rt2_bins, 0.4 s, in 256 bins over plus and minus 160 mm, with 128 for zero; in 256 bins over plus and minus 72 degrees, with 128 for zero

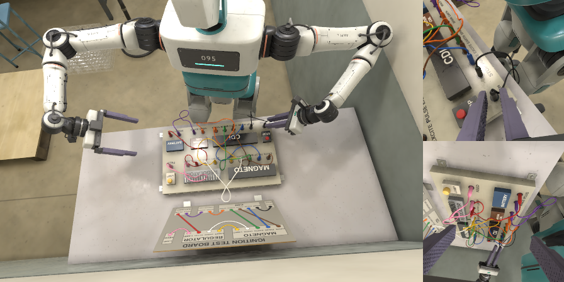R 391 -267 216, -18 73 -66, -97 -23 0, 125. L 201 249 79, -13 -63 -77, -98 20 0, 21. Base. Camera 666 150 1017, -34 -14 -93, -16 98 -9

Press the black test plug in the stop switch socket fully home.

0 128 128 128 128 128 128 5 127 124 117 128 129 128 212 128 128 128
